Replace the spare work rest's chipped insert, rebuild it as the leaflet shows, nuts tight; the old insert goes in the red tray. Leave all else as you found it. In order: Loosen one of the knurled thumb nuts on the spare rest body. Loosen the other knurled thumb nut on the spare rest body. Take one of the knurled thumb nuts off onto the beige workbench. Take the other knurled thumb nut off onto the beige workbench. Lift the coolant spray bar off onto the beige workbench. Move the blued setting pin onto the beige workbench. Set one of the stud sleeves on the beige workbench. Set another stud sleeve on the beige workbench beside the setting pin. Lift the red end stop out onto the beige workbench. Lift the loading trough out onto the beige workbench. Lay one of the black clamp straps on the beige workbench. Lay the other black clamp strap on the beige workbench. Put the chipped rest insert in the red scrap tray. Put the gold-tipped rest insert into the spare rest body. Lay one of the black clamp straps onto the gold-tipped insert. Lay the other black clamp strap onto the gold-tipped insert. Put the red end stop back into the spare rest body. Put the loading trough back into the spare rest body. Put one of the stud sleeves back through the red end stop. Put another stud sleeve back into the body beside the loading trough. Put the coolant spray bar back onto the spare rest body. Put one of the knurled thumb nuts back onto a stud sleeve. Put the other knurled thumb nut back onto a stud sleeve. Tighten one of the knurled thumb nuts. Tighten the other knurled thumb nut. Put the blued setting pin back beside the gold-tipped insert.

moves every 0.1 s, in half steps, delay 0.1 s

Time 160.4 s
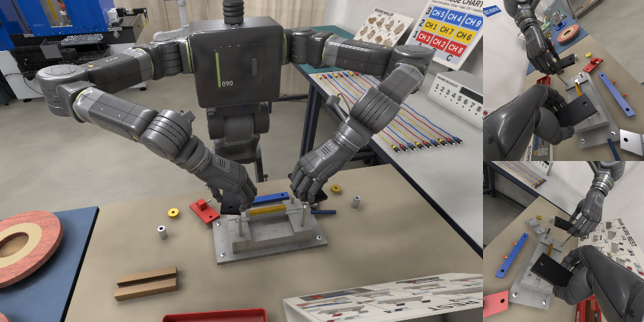C539 R492609354500600504600500506040t516521624i520576625m504575625r487575622l473572609e402556389 L536609361499600503596500529040t515482624i521427626m503427626r487427621l472432610e608562425

R503512505 L497512504e491502492
Le496502497
hold
Rt501537487
hold
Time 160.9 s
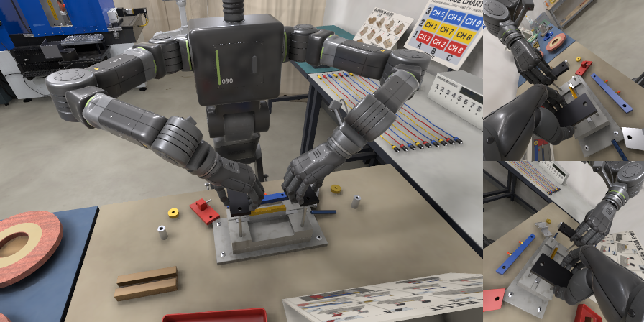C539 R494611355500600503598500517040t515521624i521575626m504576625r487575622l473572609e406558387 L534611362500600503598500518040t515482624i521427626m503427626r487427621l472432610e605564423

R498496502 L499496504
R497502504500498500500t501536487i500479495m500489497r501494499 L497502504502504502500
R495508505502496498500 L497508506504506503500
R497510506 L497510504
R497510504 L500508502
R500506502 L500506502m501512496r500503500
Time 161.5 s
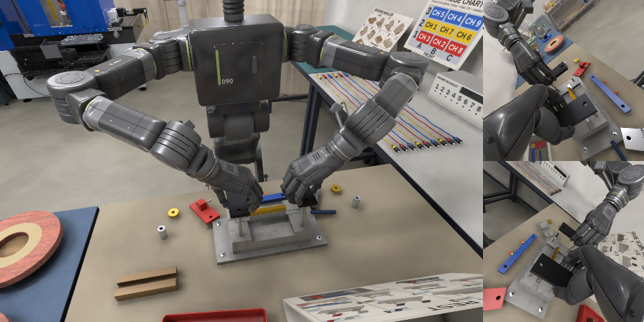C539 R493613355500600504598499519040t515520624i522575626m504575625r488575622l473572609e405559387 L533613362499600504599501515040t515482624i521427626m503427626r487427621l472432610e605565422

R500504502 L501506504
R500500502t501535488i499480495
hold
Lt502466489r500504499
hold
